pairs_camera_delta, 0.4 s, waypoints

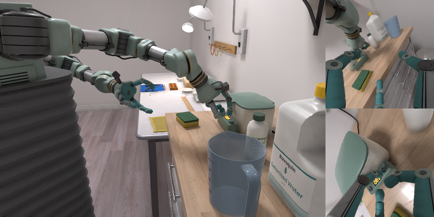R 231 14 817, 68 67 29, -73 66 19, 9, tips 0 0 147, 16 9 108, -16 9 108. L -66 -27 862, 75 37 -55, -65 28 -70, 98, tips 0 57 147, 50 -29 146, -49 -29 147. Camera 394, -3 -94 -35

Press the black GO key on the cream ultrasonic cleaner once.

R: position x=-14 y=-28 z=-11 grip=+1 thumb thumb_x=+0 thumb_y=+0 thumb_z=+0 index index_x=+0 index_y=+0 index_z=+0 middle middle_x=+0 middle_y=+0 middle_z=+0 | L: position x=+0 y=+0 z=+0 grip=+1 thumb thumb_x=+0 thumb_y=+1 thumb_z=+0 index index_x=+1 index_y=+0 index_z=+0 middle middle_x=+0 middle_y=+0 middle_z=+0
